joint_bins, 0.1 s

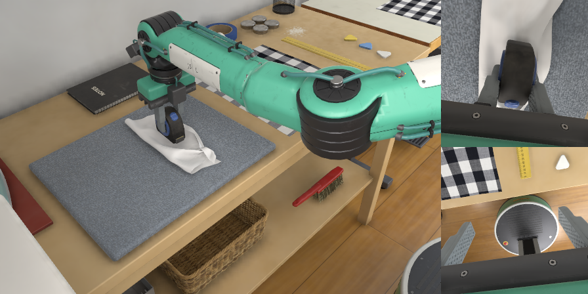R joints 105 16 -90 89 -75 94 -107, 578 6 278, 0 0 -100, 0 -100 0, 110. L joints 71 51 -66 55 75 -86 -2, 719 558 63, 8 0 -100, -7 -100 0, 32. Torso joints 592. Camera 102 962 590, 58 -51 -64, -69 -73 -4

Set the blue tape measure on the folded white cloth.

128 128 128 128 128 128 128 255 127 128 128 128 128 129 128 0 128
